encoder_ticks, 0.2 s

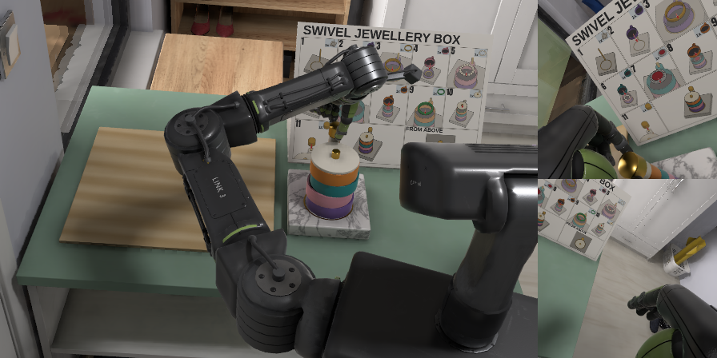R joints 125 45 -78 120 -86 100 -105, 382 -144 320, 0 0 -100, 100 0 0, 96, tips 15 -12 123, 21 106 124, 4 106 125, -13 107 122, -28 104 102. L joints 93 43 -77 95 56 -98 76, 575 251 177, 1 0 -100, -85 -52 -1, 11, tips 15 -29 124, 16 -66 125, 7 -44 70, -10 -41 63, -21 -40 57. Torso joints 319. Base. Camera -504 105 951, 74 18 -65, 30 -95 7
3470,2561,1166,3411,1073,3190,852,96,15,-12,123,21,106,124,4,106,125,-13,107,122,-28,104,102,3107,2537,1174,3124,2683,934,2914,11,15,-29,124,16,-66,125,7,-44,70,-10,-41,63,-21,-40,57,319,0,0,2048

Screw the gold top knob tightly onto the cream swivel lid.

3470,2562,1166,3411,1073,3190,852,96,15,-12,123,21,106,124,4,106,125,-13,107,122,-28,104,102,3082,2602,1211,3143,2753,1080,2663,0,16,-41,121,17,-54,122,7,-43,67,-10,-41,60,-21,-40,55,319,0,0,2048
